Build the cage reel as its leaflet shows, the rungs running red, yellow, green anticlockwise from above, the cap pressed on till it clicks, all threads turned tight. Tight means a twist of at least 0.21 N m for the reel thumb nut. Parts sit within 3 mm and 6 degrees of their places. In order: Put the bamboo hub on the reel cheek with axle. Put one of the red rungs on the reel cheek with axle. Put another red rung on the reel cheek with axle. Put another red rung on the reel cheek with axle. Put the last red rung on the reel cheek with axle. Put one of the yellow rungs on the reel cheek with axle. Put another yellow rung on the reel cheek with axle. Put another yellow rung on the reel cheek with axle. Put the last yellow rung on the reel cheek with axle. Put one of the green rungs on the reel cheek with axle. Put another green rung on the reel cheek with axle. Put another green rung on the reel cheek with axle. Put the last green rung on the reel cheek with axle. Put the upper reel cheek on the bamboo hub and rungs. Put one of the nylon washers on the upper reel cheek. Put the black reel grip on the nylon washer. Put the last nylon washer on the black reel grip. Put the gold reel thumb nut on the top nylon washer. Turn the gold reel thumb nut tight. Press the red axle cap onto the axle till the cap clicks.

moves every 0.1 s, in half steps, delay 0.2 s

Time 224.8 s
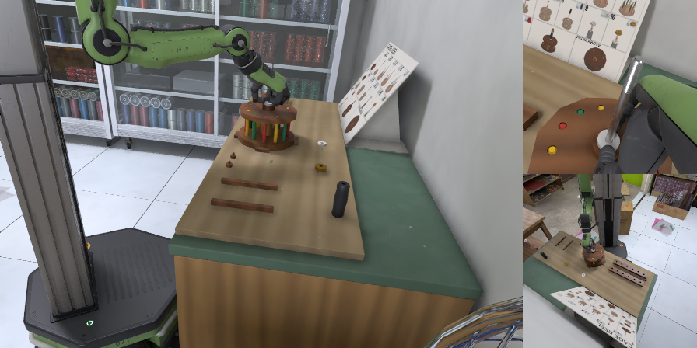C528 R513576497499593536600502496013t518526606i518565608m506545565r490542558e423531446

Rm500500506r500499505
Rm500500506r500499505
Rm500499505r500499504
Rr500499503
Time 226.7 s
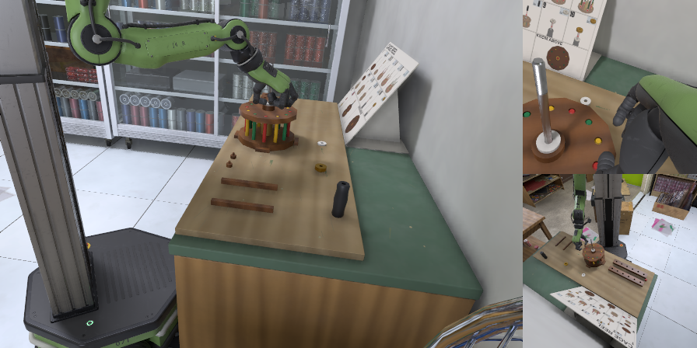C528 R517572474506595532598501479022t517521606i517573607m506543574r490540566e426528425

R542500398492528501500
R544500397492530501500
R544500397492532501500
R546500397492532501500
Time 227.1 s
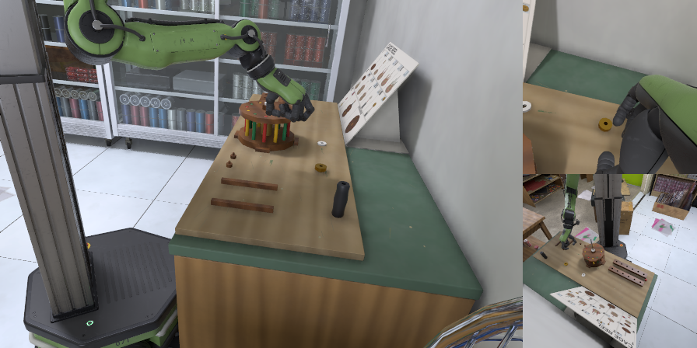C528 R525573452511596525591501459022t517521606i517573607m506543574r490540566e433522412

R547500398492532501500
R547502398490534501500
R545506399491534503500
R545512399491532503500
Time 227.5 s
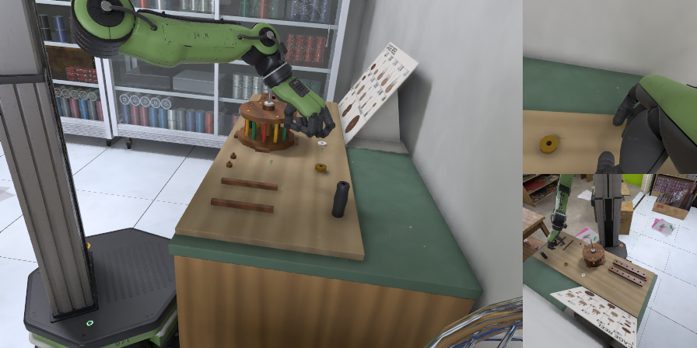C528 R535574430515597517579499439022t517521606i517573607m506543574r490540566e442517405

R541520400493532505500
R537528408495530504500
R526530431498522505500
R516528456499514504500
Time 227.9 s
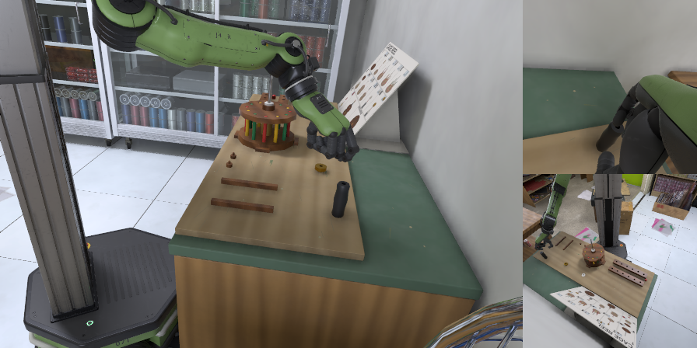C528 R543578409515599508562497421022t517521606i517573607m506543574r490540566e452514406

R505518479
hold
R497498499498500501500
R500496500
